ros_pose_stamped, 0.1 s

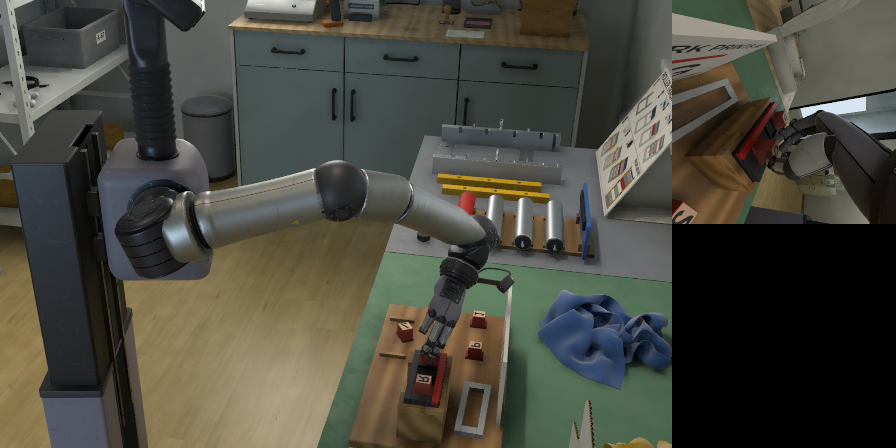R 497 -138 123, -40 -5 -91, -22 -96 15, 16, tips 13 24 104, 19 54 105, 5 52 105, -8 36 47. Base. Camera 329 -1302 951, 1 89 -46, 100 -1 0
pose: {position: {x: 0.4967, y: -0.1383, z: 0.1234}, orientation: {x: 0.970, y: -0.126, z: -0.199, w: 0.053}}
gripper: {position: 0.0165}
thumb: {thumb_x: 0.0135, thumb_y: 0.0238, thumb_z: 0.1041}
index: {index_x: 0.0195, index_y: 0.0541, index_z: 0.1053}
middle: {middle_x: 0.0053, middle_y: 0.0516, middle_z: 0.1051}
ring: {ring_x: -0.0085, ring_y: 0.0358, ring_z: 0.0466}
base: {forward: 0.0000, left: 0.0000, turn_left: 0.000}

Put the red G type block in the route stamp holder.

pose: {position: {x: 0.4979, y: -0.1371, z: 0.1205}, orientation: {x: 0.968, y: -0.128, z: -0.205, w: 0.062}}
gripper: {position: 0.0019}
thumb: {thumb_x: 0.0148, thumb_y: 0.0319, thumb_z: 0.1020}
index: {index_x: 0.0186, index_y: 0.0482, index_z: 0.1036}
middle: {middle_x: 0.0048, middle_y: 0.0490, middle_z: 0.1042}
ring: {ring_x: -0.0085, ring_y: 0.0358, ring_z: 0.0465}
